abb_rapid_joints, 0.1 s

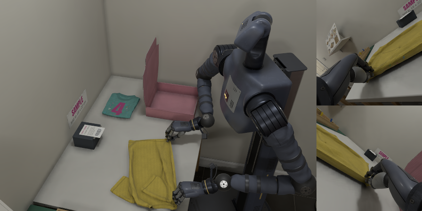R joints 2 45 -76 123 -58 -82 99, 342 -165 33, 53 -7 -85, 84 -12 53, 0, tips 14 42 124, 22 53 126, 2 50 125, -13 47 122, -28 49 109. L joints -34 20 -12 121 -30 -19 42, 390 189 33, 53 -7 -85, -84 11 -53, 0, tips 16 -43 124, 23 -53 127, 6 -50 126, -13 -47 121, -27 -49 109. Torso joints 728. Base. Camera 639 1026 1264, -15 -76 -63, -98 20 0
T_ROB_R: MoveAbsJ [1.9,45.3,-76.4,122.6,-58.3,-82.2,99.2], vmax, fine, tool0;
T_ROB_R: g_MoveTo 0.0;
T_ROB_R: Set_thumb [14.4,42.5,124.2];
T_ROB_R: Set_index [22.1,53.4,126.5];
T_ROB_R: Set_middle [1.7,49.7,124.8];
T_ROB_R: Set_ring [-12.7,46.8,121.9];
T_ROB_R: Set_little [-27.7,48.7,109.3];
T_ROB_L: MoveAbsJ [-33.6,19.8,-12.2,120.9,-29.6,-18.8,41.8], vmax, fine, tool0;
T_ROB_L: g_MoveTo 0.0;
T_ROB_L: Set_thumb [16.1,-42.9,124.5];
T_ROB_L: Set_index [22.9,-53.3,126.6];
T_ROB_L: Set_middle [5.9,-50.0,126.0];
T_ROB_L: Set_ring [-12.8,-47.4,121.5];
T_ROB_L: Set_little [-27.3,-48.7,109.5];
Set_torso [727.7];
Set_base [0.0,0.0,0.0];

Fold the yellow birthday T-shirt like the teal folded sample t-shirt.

T_ROB_R: MoveAbsJ [1.9,45.4,-76.4,122.7,-58.3,-82.2,99.2], vmax, fine, tool0;
T_ROB_R: g_MoveTo 0.1;
T_ROB_R: Set_thumb [18.4,68.5,111.2];
T_ROB_R: Set_index [20.2,38.4,119.5];
T_ROB_R: Set_middle [4.7,46.7,121.8];
T_ROB_R: Set_ring [-12.7,52.8,121.9];
T_ROB_R: Set_little [-28.7,54.7,110.3];
T_ROB_L: Set_thumb [19.1,-68.9,110.5];
T_ROB_L: Set_index [19.9,-37.3,119.6];
T_ROB_L: Set_middle [4.9,-46.0,122.0];
T_ROB_L: Set_ring [-12.7,-53.4,122.5];
T_ROB_L: Set_little [-28.3,-53.7,109.5];
Set_base [-0.2,0.0,0.0];
